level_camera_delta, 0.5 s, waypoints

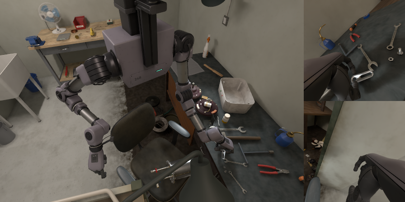R -305 841 294, 0 100 0, 5 0 -100, 25, tips 15 18 109, 23 74 110, 5 43 74, -11 40 66, -27 38 60. L 449 1052 467, 0 100 0, -99 0 16, 9, tips 15 -28 109, 22 -59 109, 5 -44 65, -12 -41 58, -27 -39 53. Base. Camera 1818, -4 73 68, 100 6 0

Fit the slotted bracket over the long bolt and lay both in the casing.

R500500500500500500499t500500500i500499500m500500500r500500500l500500501 L501427503500500500491t501492497i499507496m500499497r500499498l500499498 B500500500
